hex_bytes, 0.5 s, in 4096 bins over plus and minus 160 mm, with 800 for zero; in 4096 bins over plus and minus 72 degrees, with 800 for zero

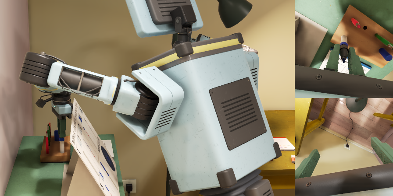R 163 586 2184, 1 100 0, -66 0 -75, 110. L -308 651 1690, -1 100 0, -42 0 91, 18. Base. Camera 762, 1 29 96, 100 -3 0

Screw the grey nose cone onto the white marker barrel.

8008008008008008000008088088158017FDE8EFFF800800800
